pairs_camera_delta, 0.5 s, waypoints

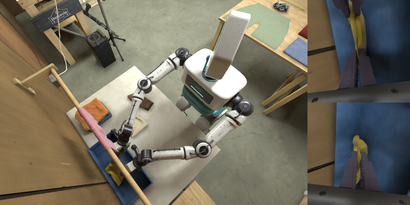R -259 381 1020, -39 83 39, 56 -12 82, 8. L -198 444 987, -62 60 52, 57 -12 81, 5. Base. Camera 1152, -4 -42 -91

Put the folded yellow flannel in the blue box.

R: position x=+17 y=-6 z=+18 rotation rx=+4.1 ry=+4.5 rz=-2.3 grip=-3 | L: position x=+17 y=-7 z=+19 rotation rx=+4.1 ry=+4.6 rz=-2.3 grip=-1 | base forward=+0 left=+0 turn_left=+0.0
